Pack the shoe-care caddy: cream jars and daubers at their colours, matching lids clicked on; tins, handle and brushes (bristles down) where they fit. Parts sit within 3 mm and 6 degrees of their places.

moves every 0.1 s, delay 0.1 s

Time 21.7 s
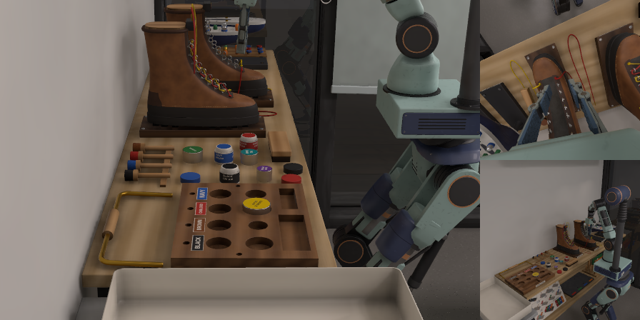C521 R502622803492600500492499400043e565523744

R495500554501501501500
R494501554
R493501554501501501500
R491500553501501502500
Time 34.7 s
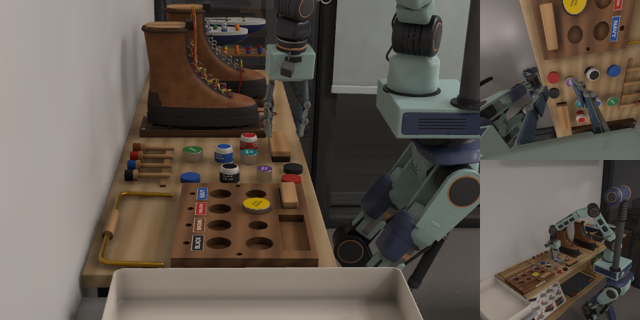C521 R526632647496599512401498484058e588522686

R498500552502494501500
R498500553502494501500
R498500553501494501500
R498500553501494500500
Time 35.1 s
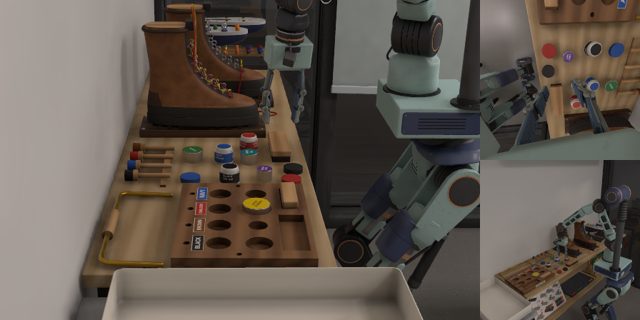C521 R525632670493599513403497475058e592515698

R498500552502494500500
R498500552502494501500
R498500552502494501500
R498500553502494501500
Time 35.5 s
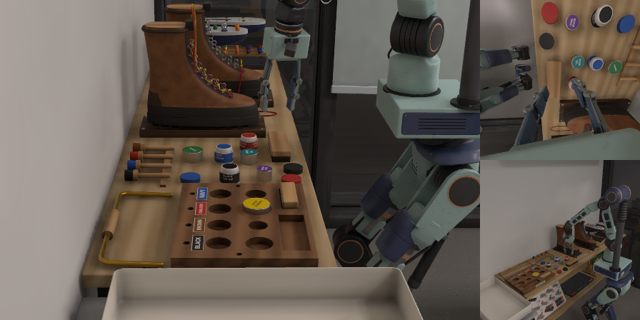C521 R524632694491599514406496466058e595511710

R497500553502494501500
R498499552501494501500
R498500551501495501500
R498500552502495501500
